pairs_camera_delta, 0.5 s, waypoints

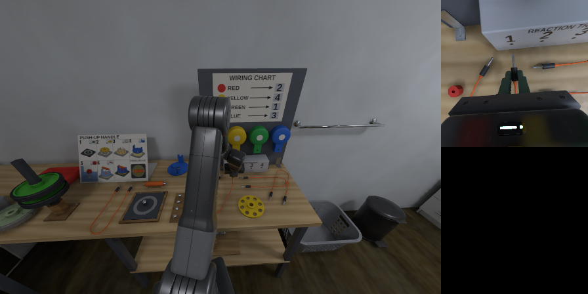R 75 171 913, -3 52 85, 100 -2 5, 13. Base. Camera 1484, 0 -85 -53

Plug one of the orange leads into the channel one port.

position x=-1 y=+1 z=+13 rotation rx=+2.8 ry=+0.0 rz=+0.0 grip=-13 | base forward=+0 left=+0 turn_left=+0.0
